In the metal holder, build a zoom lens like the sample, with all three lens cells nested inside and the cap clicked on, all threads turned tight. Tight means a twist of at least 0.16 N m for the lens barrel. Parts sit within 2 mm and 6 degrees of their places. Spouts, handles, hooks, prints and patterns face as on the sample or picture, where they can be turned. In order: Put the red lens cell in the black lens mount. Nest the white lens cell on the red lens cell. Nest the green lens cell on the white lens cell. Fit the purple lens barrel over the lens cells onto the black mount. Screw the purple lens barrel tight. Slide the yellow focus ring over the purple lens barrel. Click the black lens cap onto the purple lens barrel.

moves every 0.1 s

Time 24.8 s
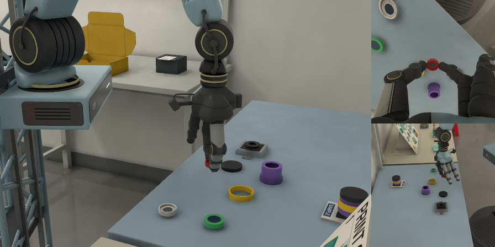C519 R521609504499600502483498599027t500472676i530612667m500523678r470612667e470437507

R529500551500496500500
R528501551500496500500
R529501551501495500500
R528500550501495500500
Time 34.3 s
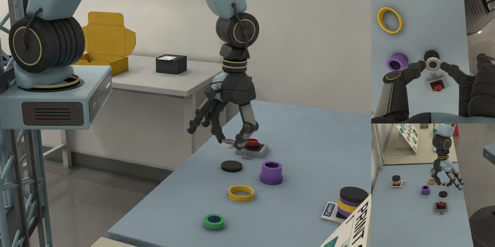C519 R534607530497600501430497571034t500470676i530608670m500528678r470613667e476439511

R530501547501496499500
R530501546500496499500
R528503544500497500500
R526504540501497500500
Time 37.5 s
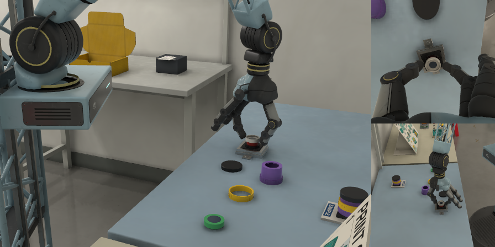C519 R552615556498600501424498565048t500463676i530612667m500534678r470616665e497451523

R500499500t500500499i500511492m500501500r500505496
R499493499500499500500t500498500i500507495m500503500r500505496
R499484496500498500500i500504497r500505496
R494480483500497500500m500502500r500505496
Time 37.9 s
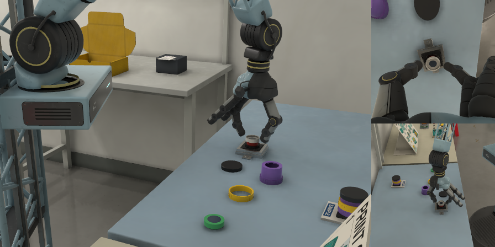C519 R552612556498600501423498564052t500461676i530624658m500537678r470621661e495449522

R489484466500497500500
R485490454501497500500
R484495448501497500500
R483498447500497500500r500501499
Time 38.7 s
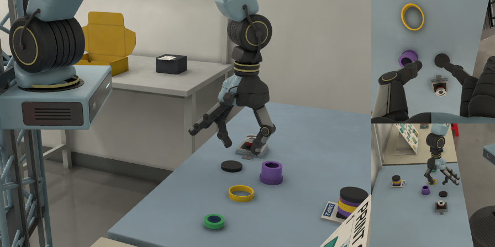C519 R538607516498600502417497556054t500460676i530624657m500538678r470625657e477442501

R483500447499497500500
R482500447499497500500
R483500447500497500500
R483500447500497500500
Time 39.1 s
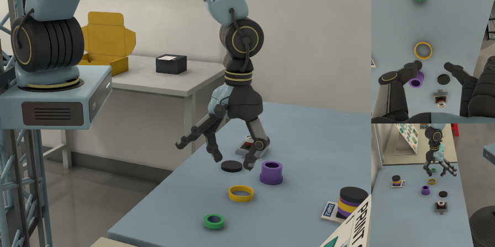C519 R530607494498600502414497552054t500460676i530624657m500538678r470625657e468442491

R483500447499497500500
R483501448499497500500
R483503448499497500500
R483509451499497500500
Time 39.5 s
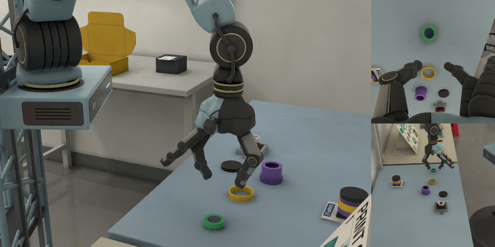C519 R523608472498600502412497548054t500460676i530624657m500538678r470625657e460443481

R485515456499497500500
R490519469500497500500
R494519483500497500500e502514478
R498513494e501511484
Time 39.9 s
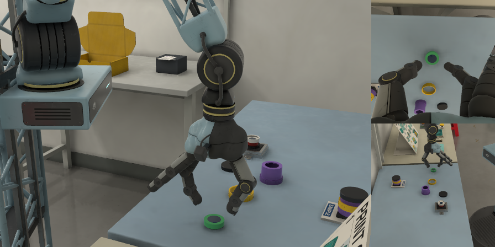C519 R518615458498600502410497543054t500460676i530624657m500538678r470625657e459449470

R500506499e499506491
R501502500499500500500e499503496
hold
hold
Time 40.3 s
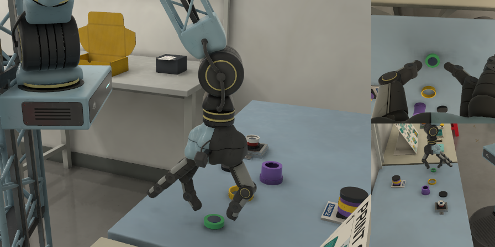C519 R518617458498600501410497543054t500460676i530624657m500538678r470625657e458450467

hold
hold
R500505500
R500511500t500502500m500498500
R500513500t500505500m500495500
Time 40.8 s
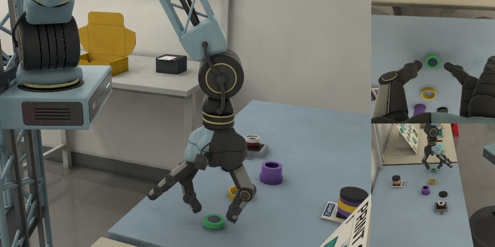C519 R518619458498600501410497543053t500461676i530624657m500538678r470625657e460452466

R500510500t500505500m500495500
R500507500t500505500m500495500
R500504500t500505500m500495500
R500502500t500505500m500495500
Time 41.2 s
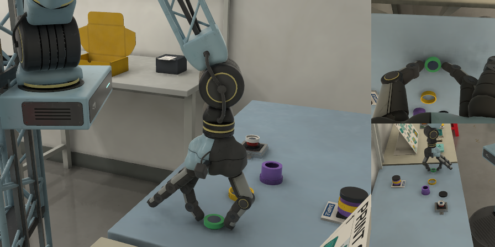C519 R518622458498600501410497543041t500466676i530624657m500531678r470625657e462453465

Rt500505500m500495500
Rt500501499m500498499
Rt500504499i500498502m500494498r500496504
Ri500495505r500493506
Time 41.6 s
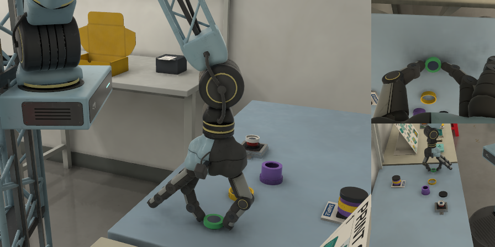C519 R518622458498600501410497543038t500468676i530623658m500529678r470623659e462453465

Ri500493506r500493506
R500499500i500493505m500494499r500493506
R500490501500499500500i500494505r500493505
R501478503500498500500i500494504r500495503
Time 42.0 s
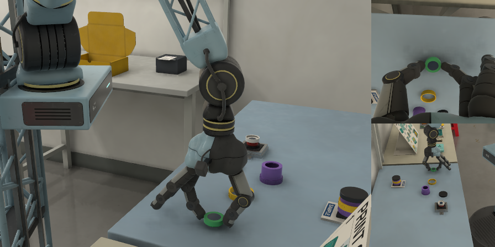C519 R518620458498600501409497542037t500468676i530615665m500529678r470613666e461453465

R504467511500497500500i500494504
R507463522500497500500t500504499i500497502r500495503e479482515
R512468536500497500500i500496502r500493504e487485516
R514478546500496500500
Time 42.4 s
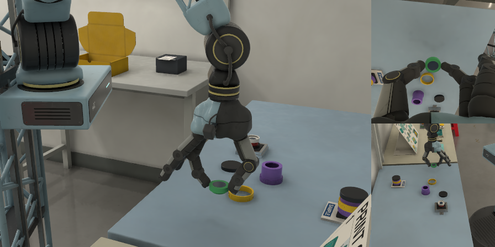C519 R522606469498600500408498538037t500468676i530609669m500529678r470607670e454445472

R517490553501496500500
R518496554501497500500i500497502
R517499554501497501500
R518500555500496500500
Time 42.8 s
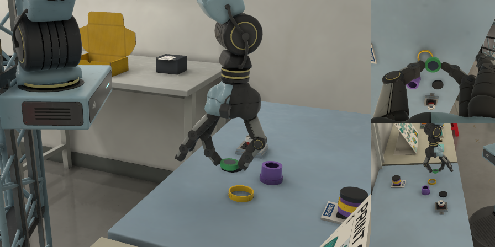C519 R529604491497600500406497533037t500468676i530606671m500529678r470605670e461443481

R518500555500496500500
R517500554501497500500
R517500553501497500500
R517500553501496500500
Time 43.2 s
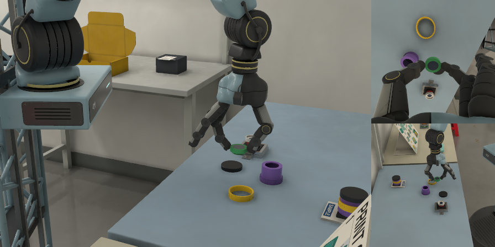C519 R537604514497600500404497529037t500468676i530605671m500529678r470605670e471443489

R517500554501496500500
R518500554501497500500
R518500554500497500500
R517501554500496500500
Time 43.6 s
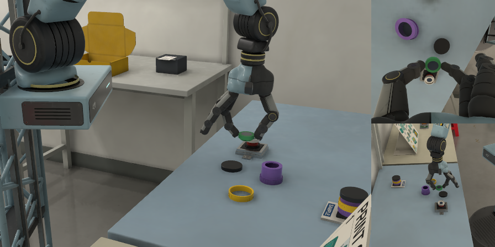C519 R545604537497600500403497524037t500468676i530605671m500529678r470605670e482446498

R516503551501496500500
R515504545501497499500
R512506534500497499500e518507521
R507507524500497500500e514506517
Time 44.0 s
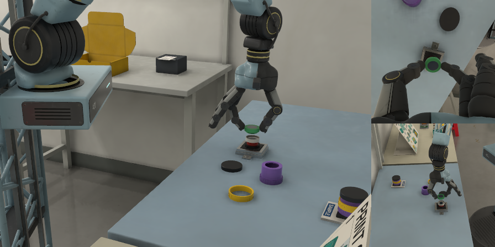C519 R550606552497600500402497520037t500468676i530605671m500529678r470605670e492450507

R504506513
R502505504
hold
R500501500
